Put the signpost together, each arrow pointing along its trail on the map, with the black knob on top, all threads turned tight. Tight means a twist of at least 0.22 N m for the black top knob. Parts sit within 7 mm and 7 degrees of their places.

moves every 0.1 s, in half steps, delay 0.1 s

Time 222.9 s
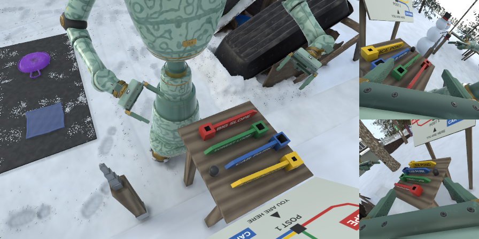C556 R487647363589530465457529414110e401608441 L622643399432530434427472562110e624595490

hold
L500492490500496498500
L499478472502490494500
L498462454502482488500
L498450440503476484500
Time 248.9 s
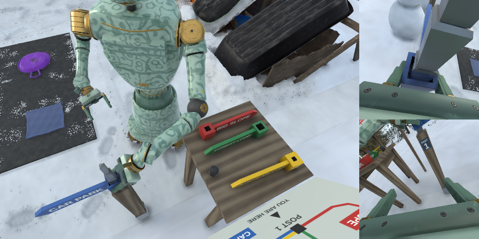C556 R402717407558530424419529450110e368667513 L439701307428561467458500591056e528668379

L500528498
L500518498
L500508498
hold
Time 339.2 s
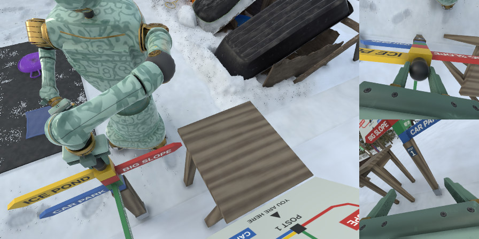C556 R369717390565530431424529441110e323667492 L444651308500600500594500535040e493596362

L498500504500390500500
L500500502500390500500
L500500500500388500500
L500498500500388500500
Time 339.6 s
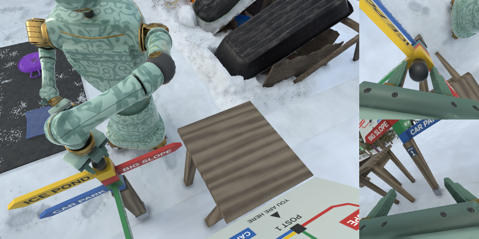C556 R369717390565530431424529441110e323667492 L443651309500600500539500592053e493597362

L500498500500388500500
L500498502500390500500
L500500502500390500500
L502500500500390500500
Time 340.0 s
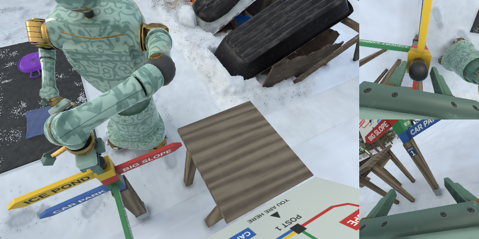C556 R369717390565530431424529441110e323667492 L443651309500600501458500591053e493598362

L500498500500388500500
L500498500500388500500
L500500502500388498500
L500500502500390498500
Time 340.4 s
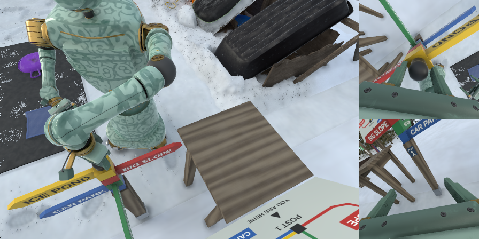C556 R369717390565530431424529441110e323667492 L443651309500600501404499530053e493600361

L500498500500388500500
L500498500500388500500e502516496
L502500502500388500500
L500500502500390498500
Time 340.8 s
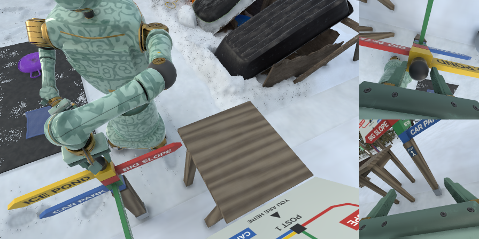C556 R369717390565530431424529441110e323667492 L443651309500600501414500449053e494602361

L500498502500390498500
L500500500500388500500
L500500500500390500500
L500500502500390500500
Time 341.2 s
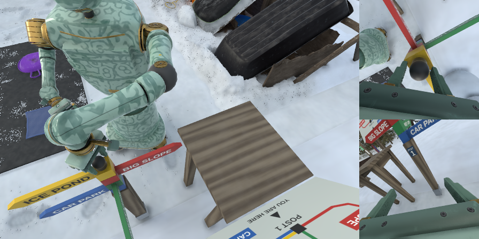C556 R369717390565530431424529441110e323667492 L443651309500600500470500405053e494604360

L500498502500390500500
L500498500500388500500
L500498500500388500500
L500500502500404500482
